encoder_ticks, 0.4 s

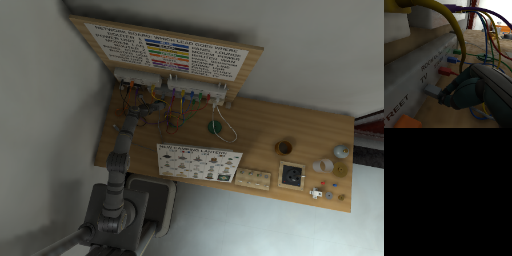R joints -2 66 5 64 98 -44 -12, 705 -62 72, 68 -1 -74, -1 -100 0, 0, tips 11 34 105, 14 43 106, 6 37 53. Torso joints 572. Base. Camera 324 -296 1356, 19 2 -98, 18 -98 1
2027,2795,2111,2773,3166,1543,1916,0,11,34,105,14,43,106,6,37,53,572,0,0,2048

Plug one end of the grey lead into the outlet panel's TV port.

2028,2831,2125,2704,3182,1533,1876,1,14,53,97,18,24,97,6,37,53,572,0,0,2048
